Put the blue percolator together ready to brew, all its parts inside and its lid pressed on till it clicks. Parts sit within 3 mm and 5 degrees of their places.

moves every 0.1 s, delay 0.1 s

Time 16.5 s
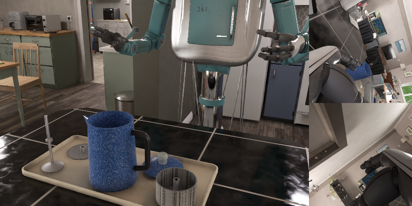C519 R458529520525486404408465481096t515488623i521606624m504606625e498546634 L580528466402485512517461591096t515512623i521394624m504394625e644551551

hold
R500497500e498496501 L500497500e507495499
R500490500e494488503 L500490500e516485498
R500482500e492479504 L500482500e522475497
R500479500e492475503 L500479500e521470497
R500482500e493477503 L500482500e519472498
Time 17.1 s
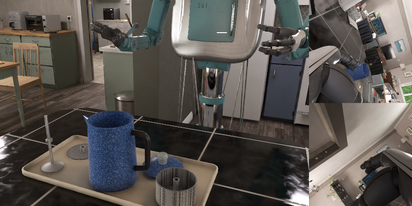C519 R458524520525486404408464481096t515488623i521606624m504606625e496542635 L580523466402485512517461591096t515512623i521394624m504394625e649545550

R500489500e493485503 L500490500e516480498
Re495494502 Le511491498
R500500500
hold
hold
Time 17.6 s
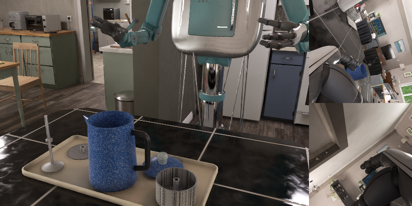C519 R458520520525486404408464481096t515488623i521606624m504606625e494535636 L580519466402485512517461591096t515512623i521394624m504394625e656537549

hold
B501500497
B502499490
B504498480
B507496470
B509495460
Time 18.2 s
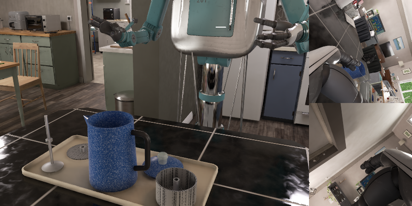C519 R454520524521486403408464485096t515488623i521606624m504606625e494535637 L574519465403485516521461590096t515512623i521394624m504394625e654537546

B511494451
B512494444
B513493437
B515492431
B516491426
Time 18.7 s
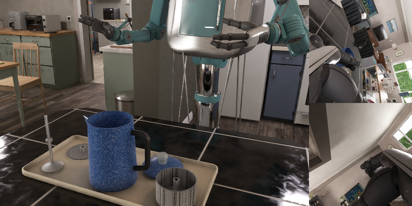C519 R438520545501487401407464504096t515488623i521606624m504606625e500535647 L543519463408485536539461583096t515512623i521394624m504394625e639537526

B517490423
B517490421
B517490421
B517491421
B516491423
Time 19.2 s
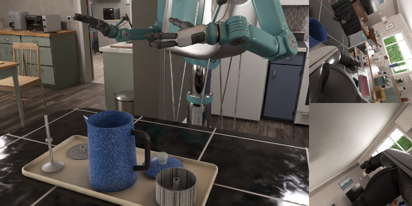C519 R423520580472487405412464531096t515488623i521606624m504606625e512535659 L499519470423485562562461568096t515512623i521394624m504394625e610537503

B516491426
B515491430
B514492435
B512493442
B511495451
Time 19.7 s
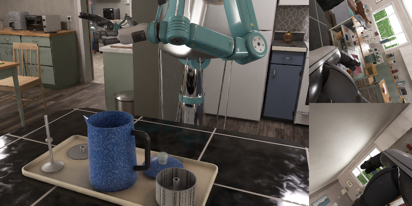C519 R419520614447487416423465554096t515488623i521606624m504606625e526535667 L463519488442485580578461549096t515512623i521394624m504394625e578537490

B509496459
B507496468
B505497477
B503499488
hold
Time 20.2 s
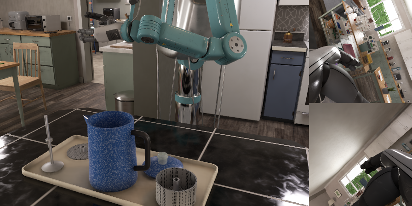C519 R420520630437486423431465563096t515488623i521606624m504606625e535535669 L448519500453485587584461539096t515512623i521394624m504394625e560537487

hold
hold
hold
hold
hold
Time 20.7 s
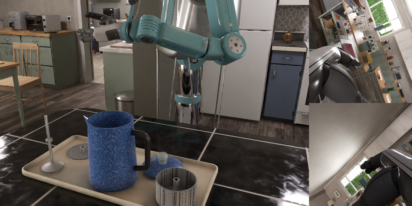C519 R420520630437486424431465563096t515488623i521606624m504606625e535535669 L448519500453485587584461539096t515512623i521394624m504394625e560537487

hold
hold
Li499500500m500505500
Li497500500m500529496
Li496500500m501553477
Li495500500m502552460
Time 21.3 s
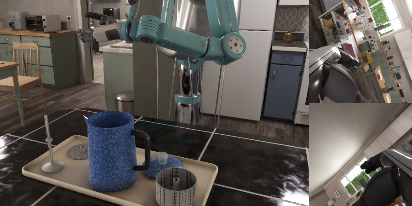C519 R420520630437486424431465563096t515488623i521606624m504606625e535535669 L448519500453485587584461539096t515512623i520394624m504404625e560537487

Lm502531456
Lm501511471
hold
hold
hold
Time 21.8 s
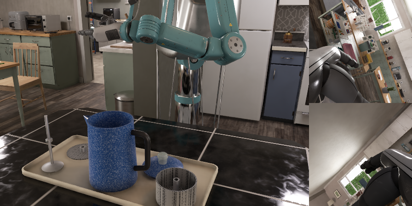C519 R420520630437486424431464563096t515488623i521606624m504606625e535535669 L448519500453485587584461539072t515512623i515395624m506456575e560537487

L500502492497499499500t500497501i500509502
L499504482494497498500t500491502i500515502
L499506469489495497500t500489501i500516501
L498508459486493496500t500488500i500511500
L498509452484492495500t500490500i500510500
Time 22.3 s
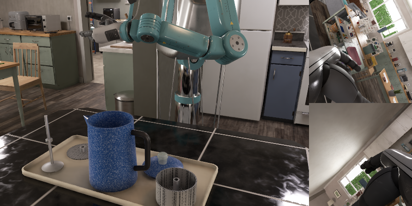C519 R420520630437486424431465563096t515488623i521606624m504606625e535535669 L448521493449493586581463545056t515504625i515409626m506457575e560535483

L498509450484492495500t500489500i500512500
L498509448484491494500t500488500i500511500
L498510447484491494500t500489500i500512500
L497511447484491493500t500490500i500511500
L497511448484490492500t500491500i500506500
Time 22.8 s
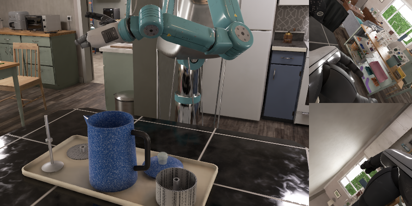C519 R420520630437486423431464563096t515488623i521606624m504606625e535535669 L447527466438522575570472566031t515487625i515426626m506457574e560528472

L497512449484490492500t500491500i500504500
L496513450485490492500t500499499i500505499
L495515452485490491500t501488497i502516496m500500498
L494516454485490490500t500496500i499500500m500499500
L493519458486490490500
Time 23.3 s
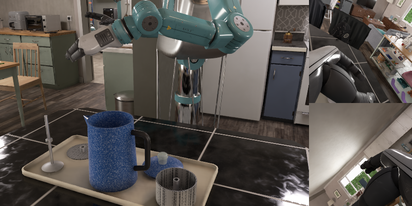C519 R420520630437486424431464563096t515488623i521606624m504606625e535535669 L444534439432549554554483583014t516477624i516438625m506457574e555521463

L492522463487490489500t500499500i500498500m500500501
L491525470487490488500t499500500i500497500
L490527477487491488500
L489529485489492489500
L489527492491494490500
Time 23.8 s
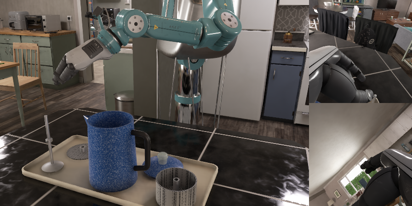C519 R420520630437486424431464563096t515488623i521606624m504606625e535535669 L441547420438573529537495593012t515473624i516435625m506456574e545520461

L491522498494495492500
L494515501496497494500
L497509502
hold
hold
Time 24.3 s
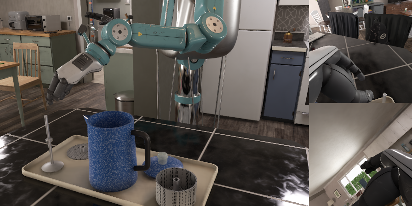C519 R420520630437486424431465563096t515488623i521606624m504606625e535535669 L437557418446582517530500595013t515473624i516434625m506456574e537522464

hold
L497506502
L493512505
L490517507
L488519507
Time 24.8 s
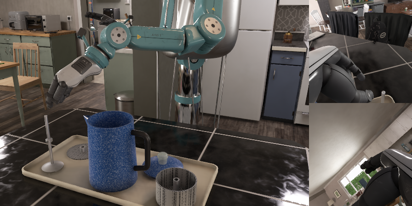C519 R420520630437486424431464563096t515488623i521606624m504606625e535535669 L436560419446582517530500595013t515473624i516434625m506456574e536523465

L488520506
L488519505
L490517504
L491514503
L493511502
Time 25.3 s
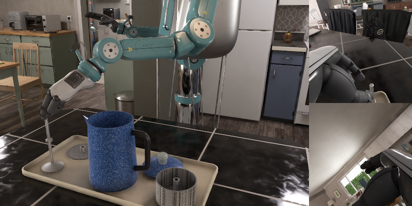C519 R420520630437486424431464563096t515488623i521606624m504606625e535535669 L430569421446582517530500595013t515473624i516434625m506456574e529525469

L494507501
L497504501
L499501501
hold
hold
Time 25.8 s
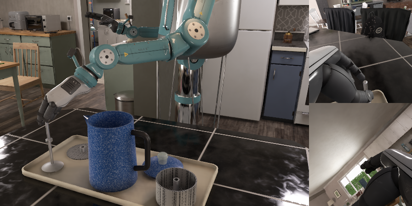C519 R420520630437486424431465563096t515488623i521606624m504606625e535535669 L427573422446582517530500595013t515473624i516434625m506456574e526525471

hold
Lt500496500i499503500
hold
Lt500496500i500504500
Lt500497500i500504500
Lt500497500i500504500
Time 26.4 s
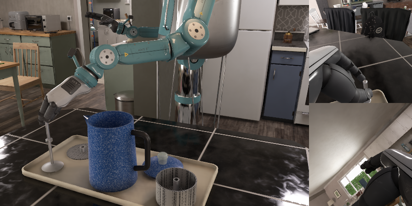C519 R420520630437486424431464563096t515488623i521606624m504606625e535535669 L428573422446582517530500595007t515469624i515437625m506457574e526525471

Lt500497500i500504500
Lt500497500i501504500
Lt500497500i501505500
Lt500497500i501505500
Lt500497500i500505500
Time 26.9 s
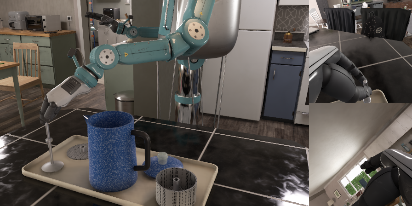C519 R420520630437486424431464563096t515488623i521606624m504606625e535535669 L428573422446582517530500595000t515465624i516443626m506457574e526525471

Lt500499500i500501500
Lt500498499i500503498m500500498
L500495500t500495499i500504499m500500497
L500487500
L502476499500499500500i501504499m500500497
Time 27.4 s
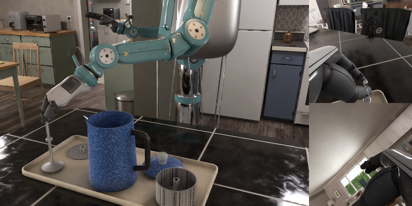C519 R420520630437486424431465563096t515488623i521606624m504606625e535535669 L428571422446582517530500595000t515464624i516444626m506457572e526525471

L504467499
L507459498500498500500
L511453497500497500500
L513449497500496500500e513490485
L514448497500496500500
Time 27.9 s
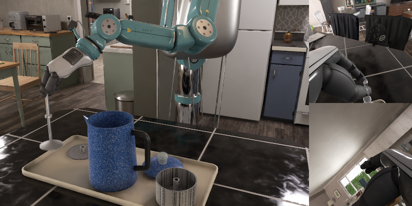C519 R420520630437486424431464563096t515488623i521606624m504606625e535535669 L431552421445582515526500596000t515464625i517445626m506456570e531524467

L518450496500496500500
L523453494500496500500
L529460492501496499500
L535470491501496499500
L539481490500496500500
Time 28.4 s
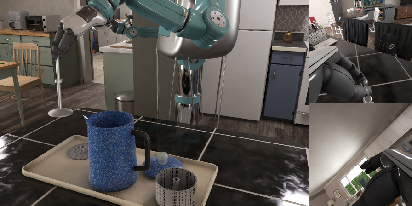C519 R420520630437486424431465563096t515488623i521606624m504606625e535536669 L443528418444582511519500598000t515464625i517445626m506456570e538518460

L541490489500497500500
L542497488500497500500
L540502489500497500500
L535505491500497499500
L529505492500498499500
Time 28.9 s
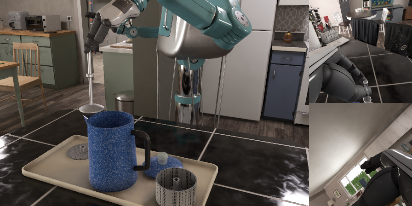C519 R420520630437486423431464563096t515488623i521606624m504606625e535536669 L464525413443582507513501599000t515464625i517445626m506456570e554518460

L522504493e517501505
L516502495500499500500
L510501498t502496499i500504499
hold
hold
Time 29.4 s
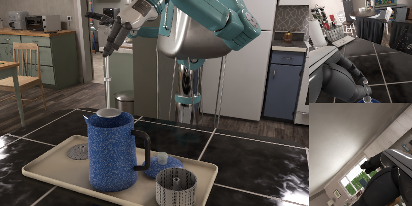C519 R420520630437486423431464563096t515488623i521606624m504606625e535535669 L473526410443582506511501599000t515464625i516444626m506456570e561519463

hold
L500509499501500500500
L500519498502500500500
L500532499
L499541500
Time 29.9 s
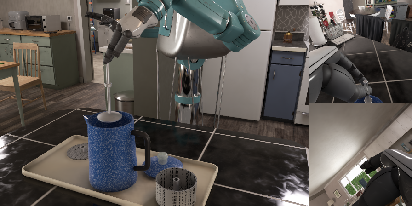C519 R420520630437486424431464563096t515488623i521606624m504606625e535535669 L473531410443582507511499599000t516464625i516444626m506457570e561521464

L500547501
L500547500e502512514
L500547500e501510513
L500547500
L501541500
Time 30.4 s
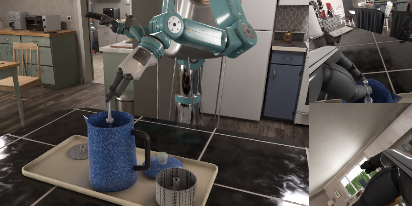C519 R420520630437486424431464563096t515488623i521606624m504606625e535535669 L473555410444582507511499599000t516464625i516445626m506457570e562527471

L500533501
L500524500
L500517500t500496499
L500512500
L500510500
